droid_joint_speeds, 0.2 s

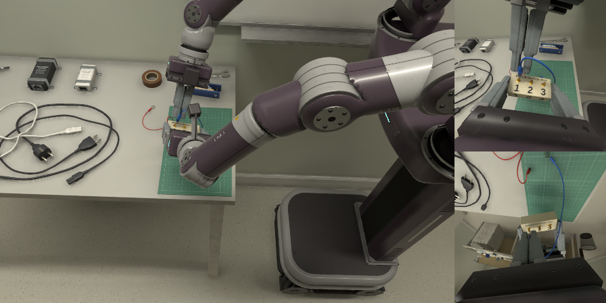R joints -9 46 31 56 53 39 -132, 601 8 169, 22 54 -81, -95 -8 -31, 6. L joints 2 57 37 50 -102 -56 -157, 590 32 123, 23 -80 -56, -95 -7 -29, 79. Torso joints 766. Camera 513 578 834, -3 -57 -82, -100 -1 5

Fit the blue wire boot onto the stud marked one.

[0.00, 0.00, 0.00, 0.00, 0.00, 0.00, 0.00, 1.00, 0.00, 0.00, 0.00, 0.00, 0.00, 0.00, 0.00, 0.26, 0.000]
